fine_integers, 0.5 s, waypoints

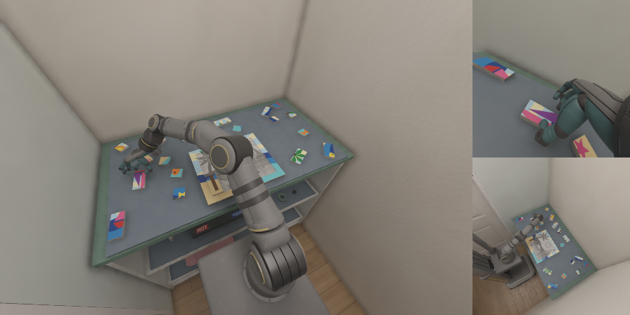R 518 302 55, -26 19 -95, 24 96 12, 30, tips 13 10 91, 13 69 92, 5 37 62. Base. Camera 12 126 583, 61 -28 -74, -41 -91 0
51812,30229,5520,-3213,-28311,-2303,2969,1310,1036,9106,1313,6875,9172,512,3655,6210,0,0,0

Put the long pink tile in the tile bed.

52492,31238,3520,-1314,-28418,-2250,3035,1324,1041,9108,1313,6890,9175,513,3657,6221,-7,-6,0
